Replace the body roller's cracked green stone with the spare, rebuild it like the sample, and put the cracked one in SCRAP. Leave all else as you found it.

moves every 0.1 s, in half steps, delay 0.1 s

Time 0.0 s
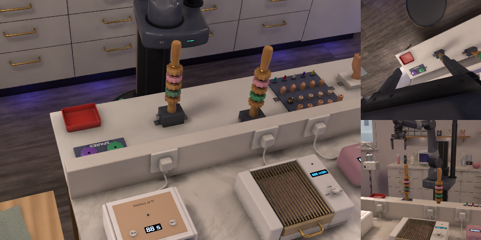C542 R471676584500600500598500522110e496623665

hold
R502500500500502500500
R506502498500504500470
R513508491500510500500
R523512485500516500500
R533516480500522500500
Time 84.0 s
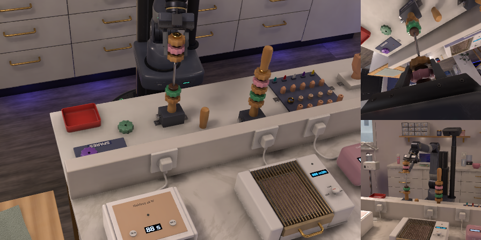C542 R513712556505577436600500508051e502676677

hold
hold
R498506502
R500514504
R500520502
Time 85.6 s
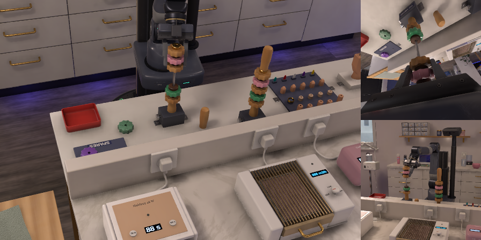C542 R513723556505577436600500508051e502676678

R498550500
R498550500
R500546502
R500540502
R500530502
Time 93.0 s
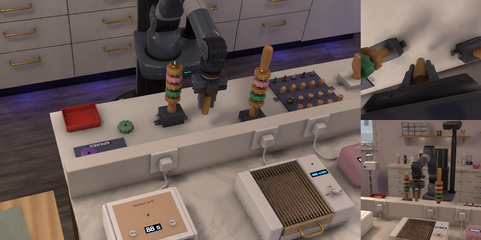C542 R541758551500600500596500528030e517680630

R498460502e500460500
R498460502e500460500
R498458502e500460500
R500458502e500460498
R500458502e500460498
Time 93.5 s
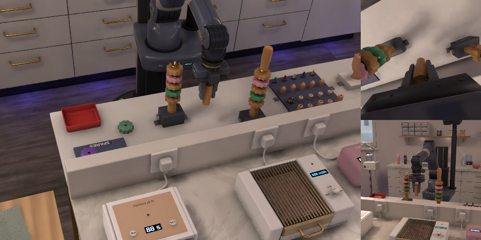C542 R541747552500600500596500528030e517669630

R498458502e500460498
R498456502e500460500
R498458502e500462498
R498462502e500464498
R498462502e500462498
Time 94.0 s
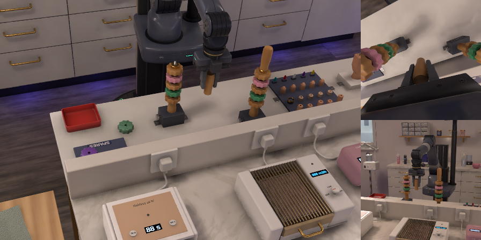C542 R541736552500600500596500528030e517658630

R498460502e500460498
R500460502e500460498
R500458500e500460498
R498460502e500460498
R498464502e500462498
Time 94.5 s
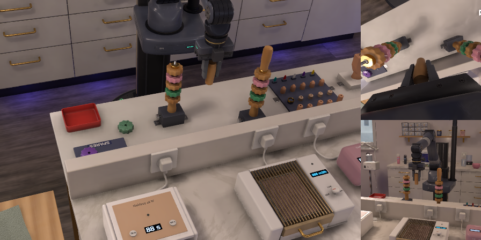C542 R541726551500600500596500528030e517647630

R498472502e500466496
R498484502e500480496
Re500494498
hold
hold
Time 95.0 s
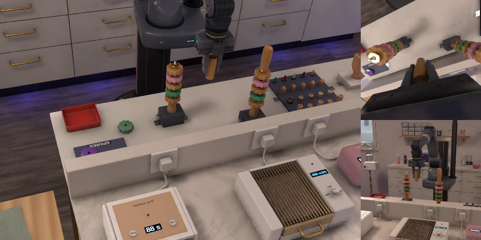C542 R541721552500600500596500528030e517640630

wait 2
R490492503
R480488505500504500500
R461478510502508500500
R445470513502510500500
R429460514500514500500
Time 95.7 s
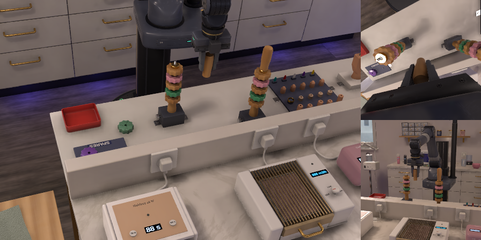C542 R537719552500600500597500525030e515639631

R419456517500516500500
R421458517500516500500
R431464514500514500500
R449474511500512500500
R466486508500508500500
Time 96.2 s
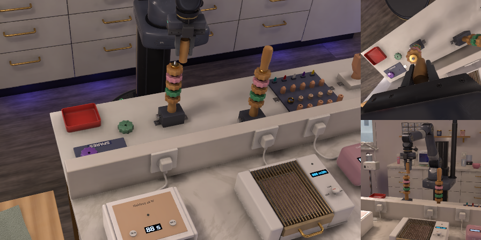C542 R517709556500600500599500512030e507633638

R482500505
R492508502
R496508502
hold
hold
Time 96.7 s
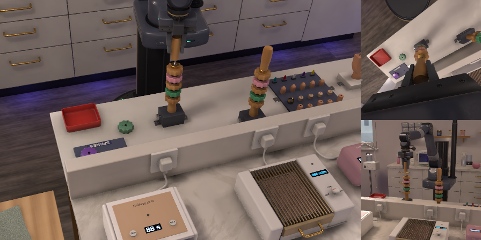C542 R512709557500600500600500509030e505633639

hold
R502504502
R504510504
R504512504
R500512502
hold
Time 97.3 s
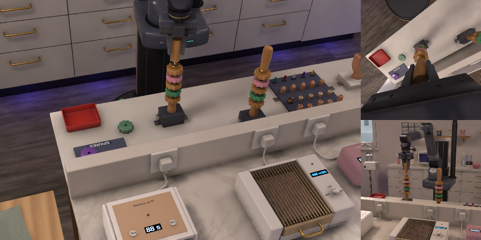C542 R513711557500600500600500508030e505633639

hold
R500498502
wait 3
R498504502
R498508502500508500500
R498506502500546500500
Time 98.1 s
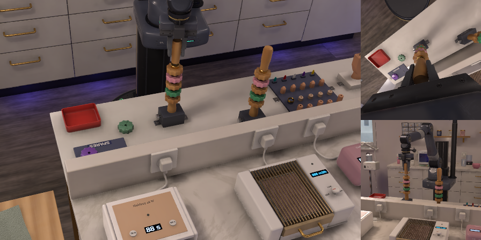C542 R513712557500600500600500509030e505633639

R500502502498588500500
R500500502498606502500
R500500502498608502500
R500500502498610502500
R498500502500612502500
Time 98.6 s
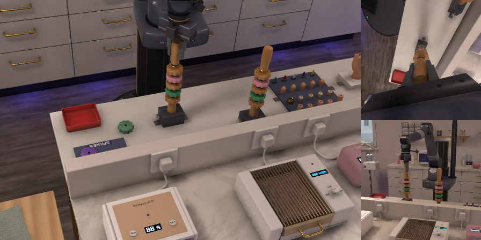C542 R513713557501600500579500438030e505633639

R498500502500612502500
R498500502500610502500
R498500502500612502500
R498500502500610502500
R498500502500610502500
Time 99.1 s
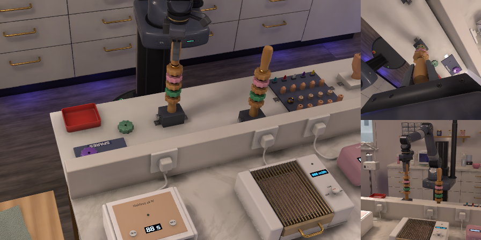C542 R513713557501600500486500401030e505633639

R498500504500612502500
R498500504500612502500
R498500504500602502500
R498500504500564502500
R498500504500524502500
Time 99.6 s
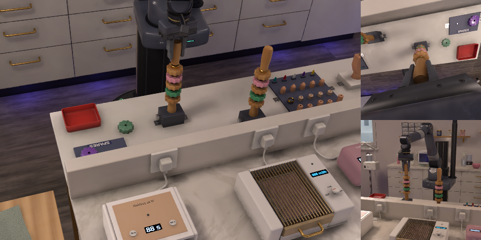C542 R513713557501600500408500460030e505633639

hold
hold
R500500504502498502511
hold
hold
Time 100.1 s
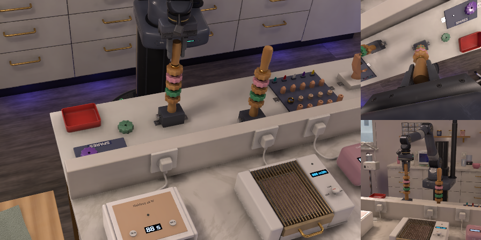C542 R513713557501600500404501471036e505633638

hold
R498498502498492500500
R498498502500454500500
R498498502500412500500
R500500500500392500500
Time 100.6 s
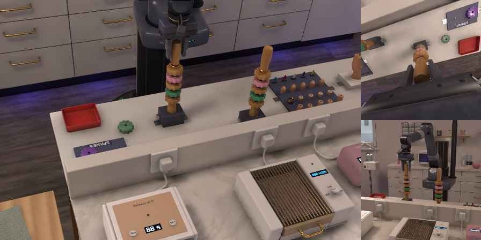C542 R513713557500600500410500457041e505633639

R500500502500390500500
R498498502502390500500
R498498502502390500500
R498500500500390500500
R500500500500390498500
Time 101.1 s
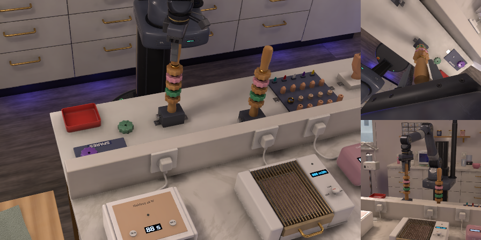C542 R513713557500600500491500400041e505633639

R500498502502390498500
R498498502500390500500
R498498502500388500500
R498498502500388500500
R500500502500392500500
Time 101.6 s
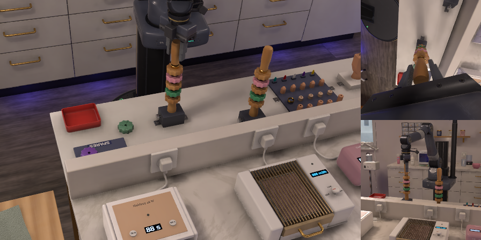C542 R513713557500600500582500442041e505633639

R500500502502390500500
R500498502502390500500
R498498500500388500500
R498498502500388500500
R498500502500390500500
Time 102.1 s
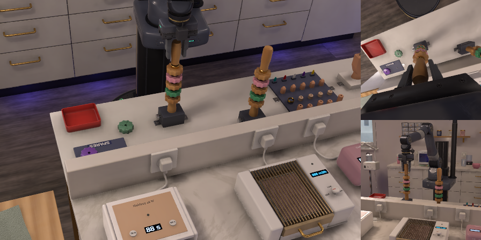C542 R513713557500600500591500541041e505633639

R500500502500390500500
R500498502502388500500
R498498502502390500500
R498500500500390500500
R498500502500388500500
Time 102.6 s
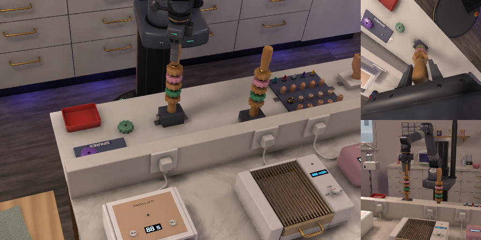C542 R513713557500600500510500599041e505633638

R500498502500390500500
R500498502500390500500
R500498502500388500500
R498498502502388500500
R498498500502398500500
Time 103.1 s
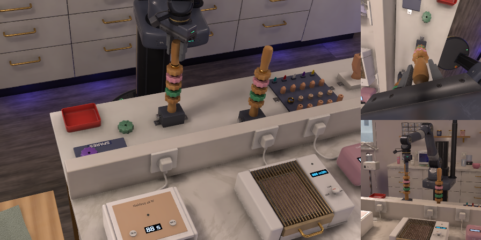C542 R513713557500600500419500559041e505633639

R498500500500436500500
R498500502500478500500
hold
R500498502500500498460
hold
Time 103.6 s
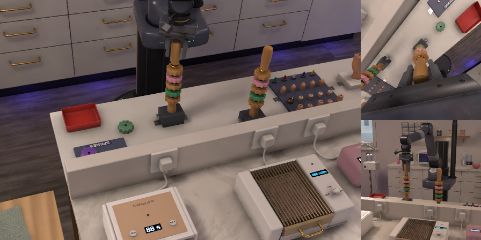C542 R513713557499600500401499513041e505633638

hold
hold
R500500502500508500500
R500500502500548500500
R500500502500588500500
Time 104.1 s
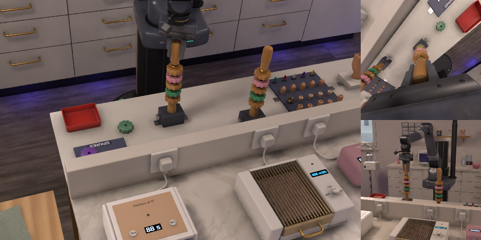C542 R513713557500600500401500515030e505633638

R500500502498606502500
R500500502498610502500
R500500502500612502500
R498500502500610502500
R498500502498612502500
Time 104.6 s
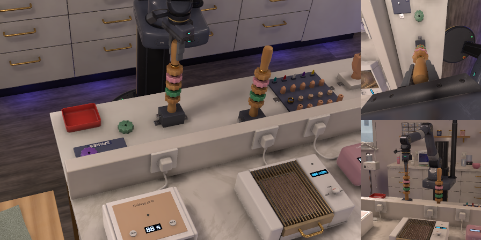C542 R513713557500600500454500589030e505633638

R498500502500610502500
R498500502500610502500
R498500502500610502500
R498500502500612502500
R498500504500610502500
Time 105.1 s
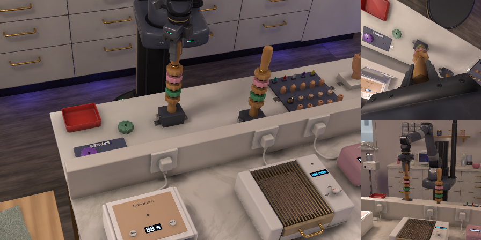C542 R513713557501600500554500584030e505633638

R498500504500610502500
R498500504500610502500
R500500504500612502500
R500500504500612502500
R500500504500610502500
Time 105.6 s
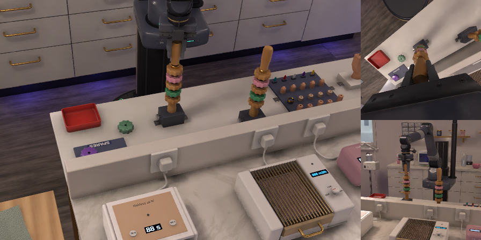C542 R513713557501600500600499495030e505633639

R500500504500610502500
R500500504500610502500
R500500504500612502500
R500500504500612502500
R500500504500610502500
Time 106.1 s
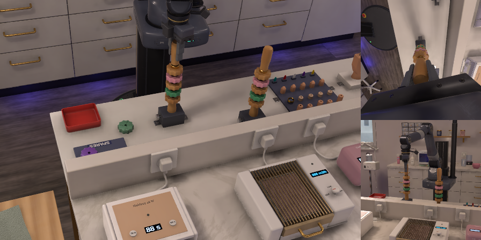C542 R512713557501600500546499411030e505633639

R500500504500610502500
R500500504500610502500
R500500502500610502500
R500500502500612502500
R500500502500610502500
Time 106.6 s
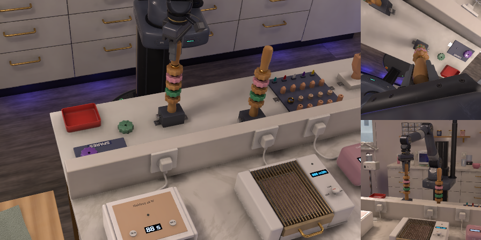C542 R512713557500600500447500415030e505633639

R500500502500604500500
R500500502500564500500
hold
hold
hold
